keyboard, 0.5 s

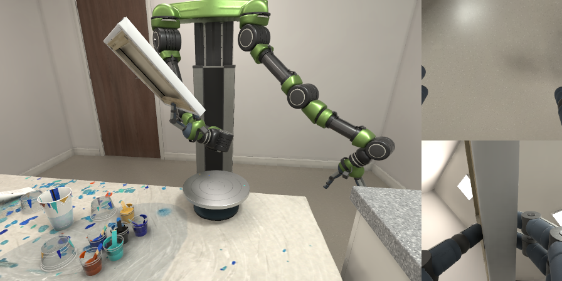R -117 135 762, -48 -87 -12, 75 -48 45, 18, tips 0 -16 142, 12 20 147, -12 20 147. L 548 517 782, -2 100 1, -64 -2 76, 126, tips 0 75 145, 12 -74 147, -12 -74 147. Camera 1182, 0 34 94, 100 1 0

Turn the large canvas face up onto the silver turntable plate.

R> d40 f41 s17 i10 q15 l10 x15
